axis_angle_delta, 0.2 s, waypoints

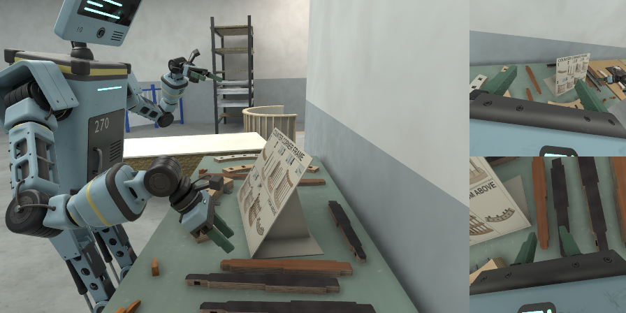R 564 -431 100, 61 13 -78, 10 -99 -9, 43. L 420 324 438, 83 -47 -30, -47 -88 8, 110. Base. Camera 643 -1041 471, -9 96 -27, 100 9 -2

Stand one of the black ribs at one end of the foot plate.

right position: 1.8 -2.0 -2.0; rotation: -0.62 0.40 -0.68 6.2
left position: 0.0 0.0 0.0
base: 0.0 0.0 0.0
